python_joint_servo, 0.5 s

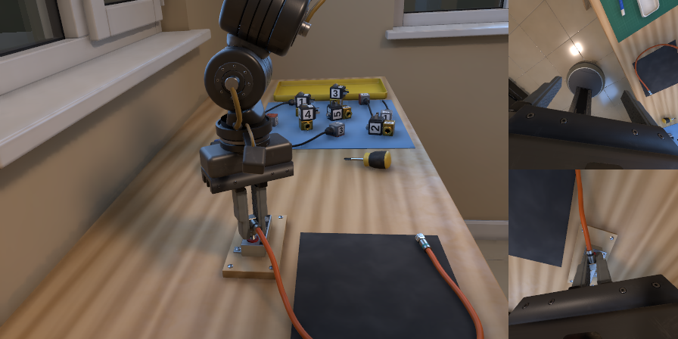R joints -62 141 15 84 -35 26 59, 544 -504 52, 0 0 -100, 96 -27 0, 12. L joints 144 -5 -126 99 -39 47 -162, 457 -4 306, 0 0 -100, 0 -100 0, 110. Torso joints 747. Camera 843 -66 370, -53 -75 -40, -80 60 -6
right.servo_j([-1.079, 2.457, 0.264, 1.472, -0.612, 0.459, 1.033])
right.gripper.move(0.012)
left.servo_j([2.520, -0.091, -2.205, 1.727, -0.681, 0.828, -2.820])
left.gripper.move(0.110)
torso.move(0.747)

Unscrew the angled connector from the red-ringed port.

right.servo_j([-1.127, 2.381, 0.451, 1.447, -0.801, 0.404, 1.824])
right.gripper.move(0.027)
